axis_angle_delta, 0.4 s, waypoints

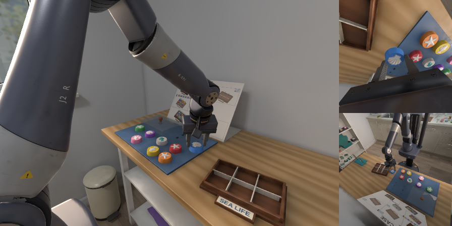R 548 50 87, 22 26 -94, -77 64 0, 49. Base. Camera 142 -275 388, 61 72 -33, 75 -66 -3

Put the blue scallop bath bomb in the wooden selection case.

position: 2.2 -9.5 -1.2; rotation: -0.08 0.00 1.00 5.2; gripper: 4.3
base: 0.0 0.0 0.0
